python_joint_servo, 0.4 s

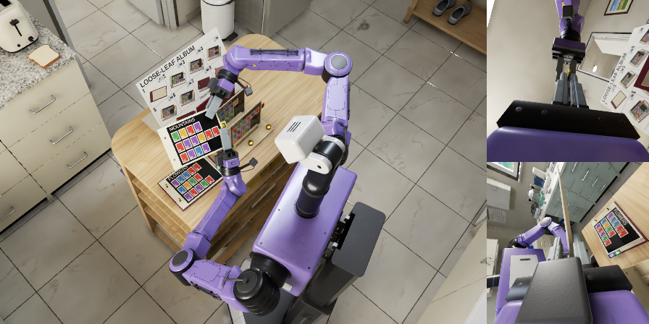R joints 135 71 46 102 7 -76 -5, 484 -207 315, 2 90 -44, 57 -37 -73, 24. L joints 53 5 85 92 109 -74 -130, 426 -200 261, 51 -53 68, 58 -37 -73, 7. Torso joints 795. Base. Camera 19 495 1453, 21 -45 -87, -88 -47 3
right.servo_j([2.358, 1.232, 0.807, 1.783, 0.124, -1.334, -0.080])
right.gripper.move(0.024)
left.servo_j([0.922, 0.086, 1.482, 1.605, 1.895, -1.296, -2.274])
left.gripper.move(0.007)
torso.move(0.795)
base.move(0.000, 0.000, 0.000)

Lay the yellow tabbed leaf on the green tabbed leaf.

right.servo_j([2.443, 1.344, 0.792, 1.662, 0.151, -1.616, -0.017])
right.gripper.move(0.016)
left.servo_j([0.860, 0.098, 1.495, 1.609, 1.954, -1.284, -2.286])
left.gripper.move(0.000)
base.move(0.000, 0.000, 0.001)
